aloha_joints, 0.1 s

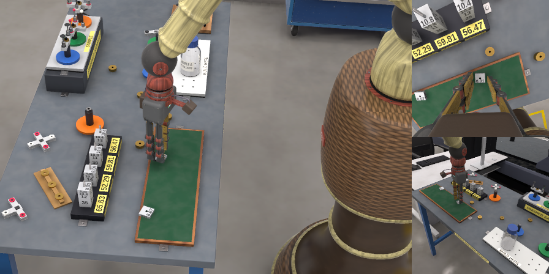R joints -9 35 29 84 0 32 29, 629 94 46, 0 0 -100, -35 -94 0, 37. Torso joints 212. Camera 529 1379 1231, -1 -75 -66, -100 -3 4
[-0.153, 0.608, 0.514, 1.460, 0.006, 0.557, 0.507, 0.28, 0.212]

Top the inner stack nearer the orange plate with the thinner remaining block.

[-0.155, 0.620, 0.524, 1.456, -0.001, 0.533, 0.506, 0.14, 0.212]
